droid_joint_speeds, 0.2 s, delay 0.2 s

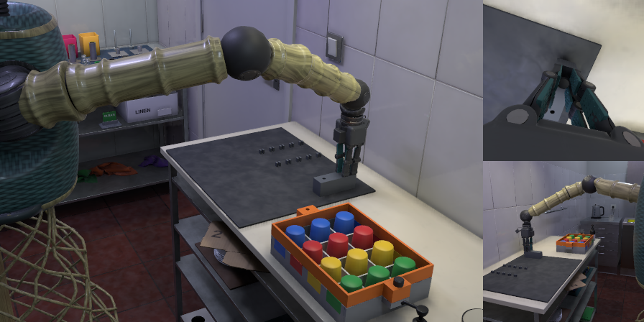R joints 106 14 44 63 -53 -63 21, 951 -107 73, 0 1 -100, 21 -98 -1, 17. Torso joints 688. Base. Camera 227 -1512 841, 25 87 -44, 96 -27 1

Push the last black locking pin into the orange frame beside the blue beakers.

[0.12, 0.05, 0.08, 0.06, -0.02, -0.13, 0.03, 1.00, -0.004, 0.000, 0.000, 0.00]
